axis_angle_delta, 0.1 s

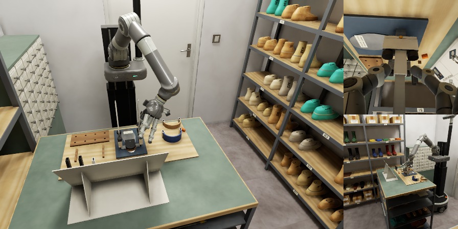R 641 52 154, 1 -58 -81, 100 -1 1, 36, tips 0 -31 176, 30 122 159, 0 29 178, -30 125 157. Base. Camera 1594 -71 858, -80 25 -55, 27 96 4

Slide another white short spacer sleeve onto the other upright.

rotation: 0.95 0.19 0.24 0.2; gripper: 3.6; thumb: 0.0 0.0 0.0; index: 0.0 0.4 -0.3; middle: 0.0 0.0 0.0; ring: 0.0 -0.1 0.0
base: 0.0 0.0 0.0
